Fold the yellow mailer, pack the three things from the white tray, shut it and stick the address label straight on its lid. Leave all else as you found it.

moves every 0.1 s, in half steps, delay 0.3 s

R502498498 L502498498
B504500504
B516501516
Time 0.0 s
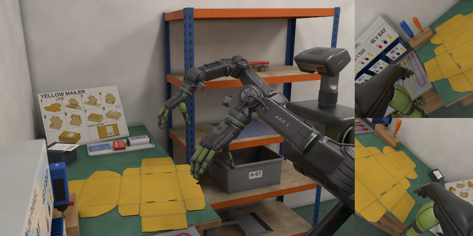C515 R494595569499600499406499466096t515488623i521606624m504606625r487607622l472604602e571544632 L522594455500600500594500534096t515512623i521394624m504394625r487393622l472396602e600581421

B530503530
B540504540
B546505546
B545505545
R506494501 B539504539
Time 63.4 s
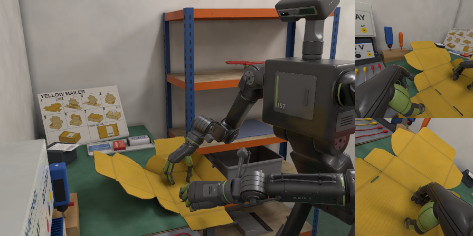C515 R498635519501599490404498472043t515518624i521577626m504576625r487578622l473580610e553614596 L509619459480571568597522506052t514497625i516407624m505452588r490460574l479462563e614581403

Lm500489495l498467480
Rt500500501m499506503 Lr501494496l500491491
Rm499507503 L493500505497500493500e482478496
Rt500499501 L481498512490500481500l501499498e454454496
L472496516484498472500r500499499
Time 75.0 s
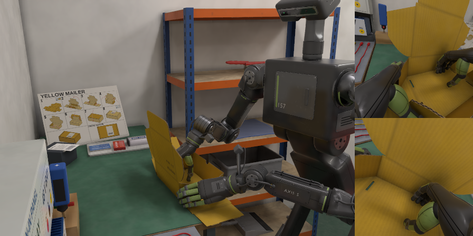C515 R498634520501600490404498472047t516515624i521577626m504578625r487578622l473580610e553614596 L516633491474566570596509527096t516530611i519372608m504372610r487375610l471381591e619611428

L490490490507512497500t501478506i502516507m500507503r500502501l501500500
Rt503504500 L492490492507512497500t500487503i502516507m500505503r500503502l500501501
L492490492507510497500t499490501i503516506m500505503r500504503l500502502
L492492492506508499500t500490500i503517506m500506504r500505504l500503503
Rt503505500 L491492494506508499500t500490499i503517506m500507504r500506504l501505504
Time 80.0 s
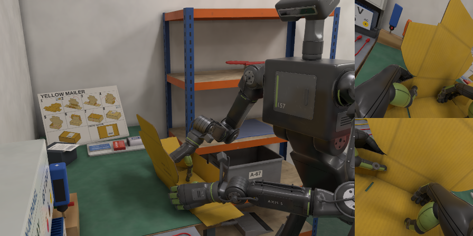C515 R498634519501599490404498472045t514517624i521577626m504576625r487578622l473580610e553614596 L497628488462541583592505540000t517449617i520435624m504439623r488434622l472432609e609608430

Lt502480488i500520493m500509497r500502499l500502500
Rm501515504 L500498502
Rt499494501 Lt502479488i501521492m500510497r500502500l500501500
Rt500495501m501516504
hold
L503498505t502478486i499522491m501510495r500501500l500502500
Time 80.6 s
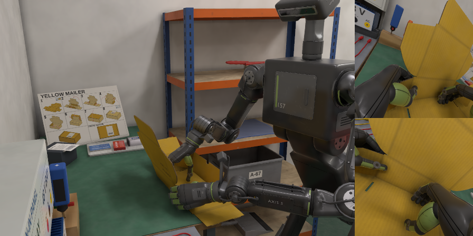C515 R498634519500599490404498472047t514515624i521577626m504576625r487578622l473580610e553614596 L497628488461541582591505541000t517448618i519436624m504440624r488440621l473438609e610610432

Rt501495501m500516503 L508496508
L512496509
Rt502496500 L512498509
L508498508i498521492m500513495r500507497
hold
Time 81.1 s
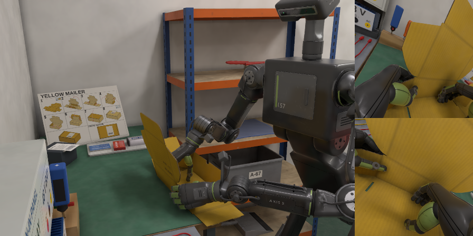C515 R498634519501599490404498472047t513515625i521577626m504577625r487578622l473580610e553614596 L498628489461541582591505541000t518449618i522436625m505440625r488441622l472440609e611610432

Rt503497500
hold
hold
Rt504498501 L507502508498502508500i501522491m501514493
L510502508492502519500
Rt505499501 L508502508493502515500r501505498
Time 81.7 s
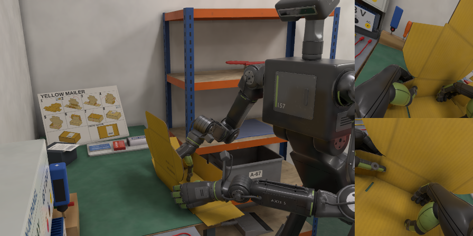C515 R498634519500599490404497472047t513515624i521577626m504577625r487578622l473580610e554614596 L499627489460541582591506541000t517448618i519436625m504439625r487441622l473440609e612611432

L507500508r501502499
Rt506499500
Rm500516502
R502522500t506500500
R503500503t506500500 L503500507
R507472508t506500500m499515502 L503502507
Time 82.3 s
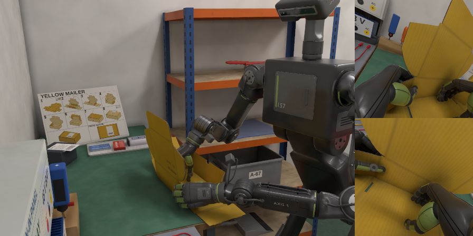C515 R498634519500599490404497472047t514515624i521577626m504577625r487578622l473580610e554614596 L500628489457541580590516540000t517448618i521436625m504440624r488443621l473440609e614612433

R502442517499492496500t499501500
R498418528498482498500t496501500m499500500 L504502501500500500500m500511495r500503499
R495412540500476502500t496501500m500490499
R496416548499472506500m500486498
R495438560496470509500 Lt500479487r500499501
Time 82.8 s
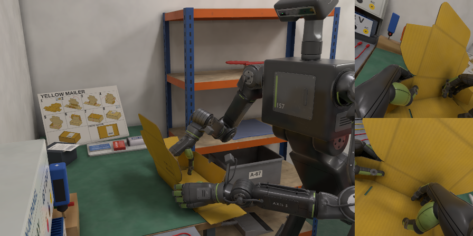C515 R499626522503599490405500468054t519515624i521577626m504592627r487578622l473580610e551612597 L500628490457540581590516540000t519448618i521436625m505442624r488445620l473440609e614612433

R495462569491472514500m500494499
R496476573489472520500e585472572 Lr500497501
R496480575489472522500e593482553
R494482574489474520500
R494484574489474520500 Lt499479487r500502499
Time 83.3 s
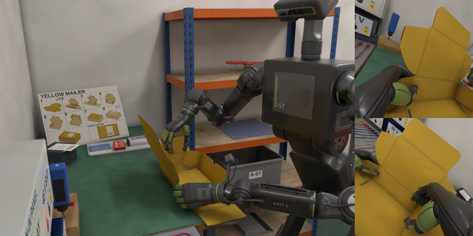C515 R496610538497599485417489445046t516516624i521577626m504578625r487578622l473580610e551600615 L500628490457540581590516540000t519448618i521436625m504442624r488446620l473440609e614612433

R494484576489474520500
R494484576489474520500
R502494566487474520500
R512508556486474519500
R526526542482474517500
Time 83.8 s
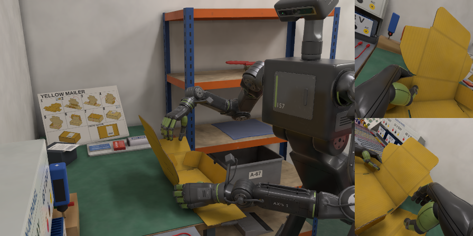C515 R494605559483595472438468428046t516516624i521577626m504578625r487578622l473580610e574596625 L500628490457540581590516540000t519448618i521436625m504442624r488446620l473440609e614612433

R535540528481474514500
R528530514488482510500
R512510503495494503500
R502500498
hold
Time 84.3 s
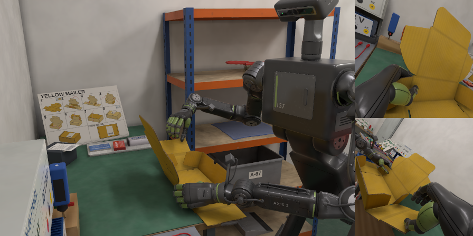C515 R499611571477585453462448424046t516516624i521577626m504578625r487578622l473580610e587601620 L500628490457541581590516540000t519448618i521436625m504442624r488446620l473440609e614612433

Lt498480487r500499501
hold
hold
L503498497
Lt497480487r500498500
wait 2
R503470486504496501500 Lr500503499
